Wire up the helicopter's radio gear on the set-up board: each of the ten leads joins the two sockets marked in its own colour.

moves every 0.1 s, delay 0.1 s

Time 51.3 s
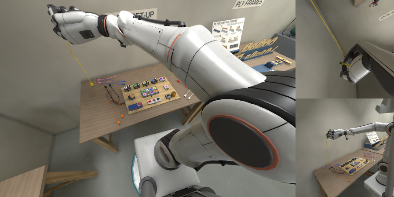C554 R415530379430469565428531437000t524552656i526579656m509563591r486560581l469558573e536528267

hold
R507508508498502499500
R515519517496504499500
R522528527494505499500
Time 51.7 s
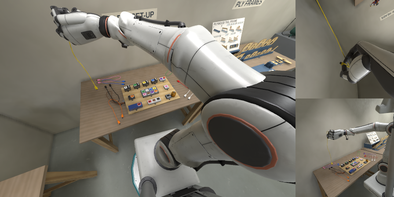C554 R416533381431471567427530438000t524552656i526579656m509563591r486560581l469558573e536528267

R526533533491507499500
R530533537487508501500l501500501
R533528538485507503500t501506497i501496498l501500500
R536521540485507505500t501507497i501495498m500501499r499501499l501501500
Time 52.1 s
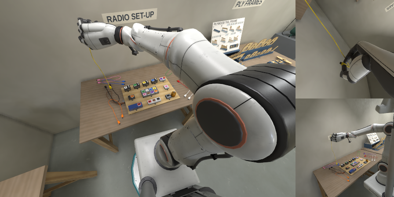C554 R430549399439485578421518441000t524552656i527579656m509563591r486560581l469558573e532528273

R537515542486508506500t501508496i501494498m500501498l500501499
R539509543486508508500i501493497
R540504543486507509500t501509495
R541500542487507509500t501510495i501492496r500500499
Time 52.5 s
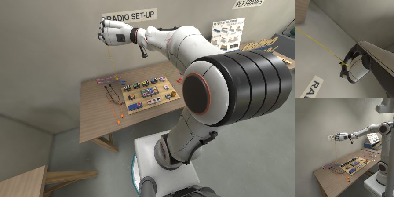C554 R447554418448497585415496448000t524552656i527578656m509564589r485561580l468559573e530528283

R542498542489506510500
R542498542490505510500t501509496i501493497
R542499543490504509500t501510495
R542501542490503508500
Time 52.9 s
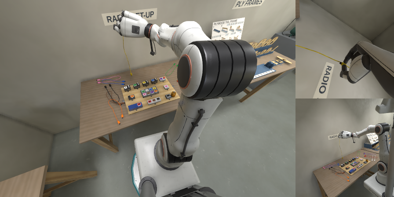C554 R466555438453505588414476456000t524552656i526578656m509564589r485561580l468559572e530531296

R543505540490502506500
R543516535489501504500t501509495i501494497
R540527526487500503500t501508496
R533538513485498501500
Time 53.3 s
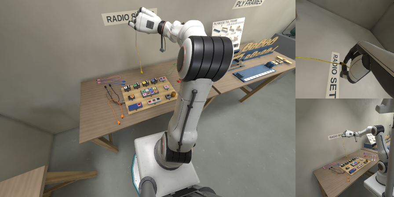C554 R482561452453516587415464461000t524552656i526578656m509564589r485561579l468559572e533535308

R526545499483495498500
R524549488482494495500t501509495
R524547482482494493500i501493497
R527544478481494490500t501510495
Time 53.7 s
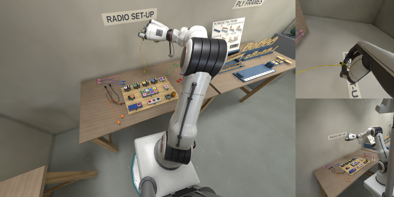C554 R495585449448543574416457465000t524552656i526578656m509564589r485561579l468559572e539540319

R530540476481494487500
R532537473482494485500
R532535472483494483500
R532534472482495481500
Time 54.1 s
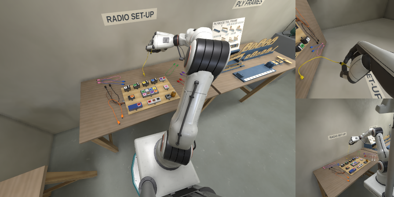C554 R507602439452567557412465468000t524552656i526578656m509564589r485561579l468559572e542542320

R532534471482495480500
R532533472482495479500
R532533471482496479500
R531534472482496479500
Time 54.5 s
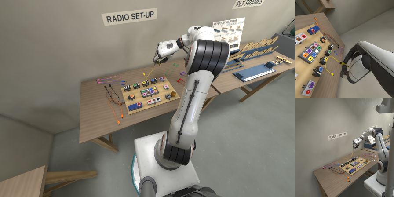C554 R523619426472591532407483468000t524552656i526578656m509564589r485561579l468559572e544543322

R530535472482496480500
R529537473482497481500
R528540474483497483500
R525545477483498487500
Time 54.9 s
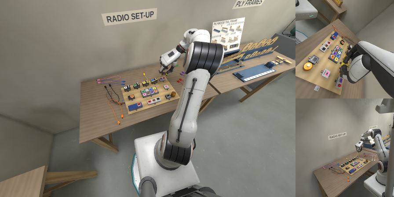C554 R540639411501600502406502465000t524552656i526578656m509564589r485561579l468559572e545548329

R521548482485499491500
R514549489488500495500
R507547494491501499500
R502536497494500501500
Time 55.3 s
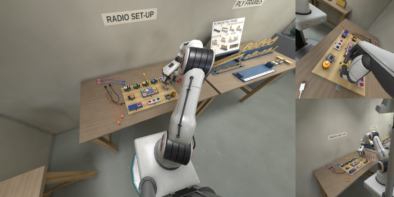C554 R547658405509598484406503465000t524552656i526578656m509564589r485561579l468559572e547556337

R500523499497500501500
R499511499
R499503499t501507496i501495498
Rt501508495i501494497
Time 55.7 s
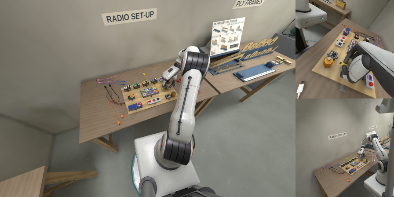C554 R547667404507597479406500465000t524552656i526578656m509564589r485561579l468559572e549563343

Rt501506497i501497499
Rt501505497i500497499
Rm500499501r500500501l501500501
Rm500499502
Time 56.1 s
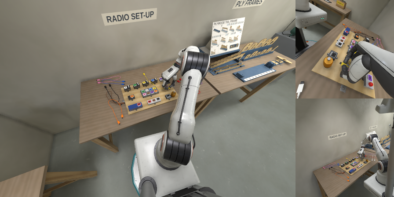C554 R547667405508598480406500465000t524552656i526578656m509564589r485561580l468559573e549563343

hold
R499499499
hold
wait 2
R500505501m500500501r500499501l501499501
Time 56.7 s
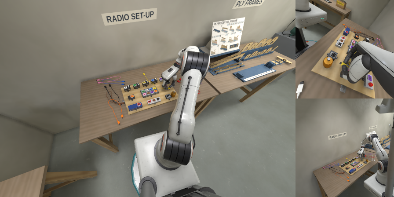C554 R547667405508598480406500465000t524552656i526579656m509563591r486561581l469559573e548563343

R499510502
R499511501m500500502r500499501l501499501
R499508499r500500501l501500501
R500506499t500504498r500500501
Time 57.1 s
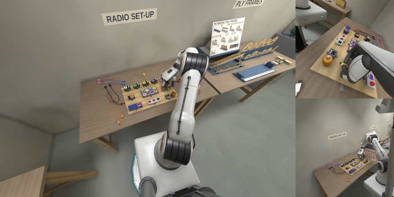C554 R546671405507598479406500465000t524552656i526579656m509563593r486560582l469558574e549565344

R500505500m500500501r500500501l501500501
R499504501
R499504502t501507497i501495498m500500499r500500499
R499504501m500500498l500501499
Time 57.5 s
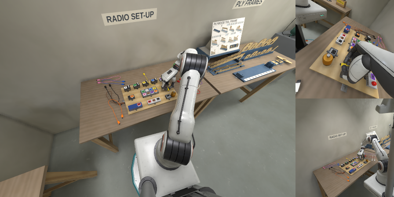C554 R546673406508598480406500465000t524551656i526580657m509563593r486560583l469558575e549566345

R499505500t500508496i501494497m500501497r500501497l500501498
R500506500i501493497l500501498
R500507499t500509497m500501498
hold
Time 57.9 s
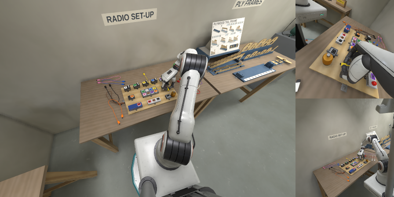C554 R546674406508598480406500465000t525551655i526580656m509564590r486561580l469559573e549566346

Rr499501499l500500499
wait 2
R500503499t500504499i500497499
R500501499t500500499i500499500r501500500l500500501
Rt500499500i500501500
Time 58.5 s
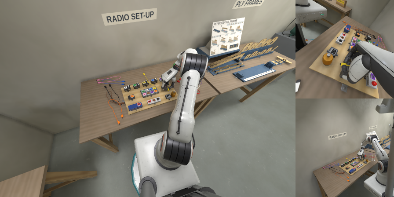C554 R546673406508598480406500465000t524551655i526580656m509564589r485562580l468559572e549566345

R500502500498500500500t500498500i500502500
R500504501494500498500t500497500i500503500l501500500
R500507501490500496500
R500505501492500497500
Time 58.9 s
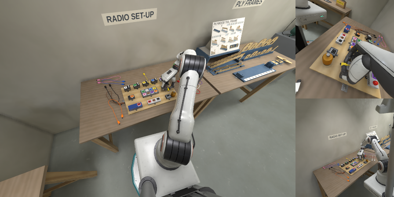C554 R546674406509596474406500465004t526548654i526583656m509564589r486561580l468559573e549568347

hold
R500499499500500499500t498499501i499501501
Ri499501500
hold
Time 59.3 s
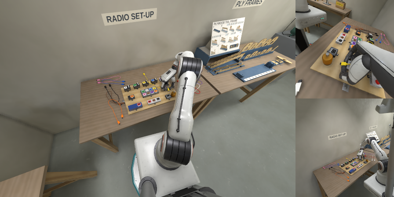C554 R547675406512595470406500465006t525547655i525584656m509564589r486561580l468559573e548573350

hold
hold
R499500499t499504500i500499501m499498516r500496514l502496512
Rt499507499i500496501
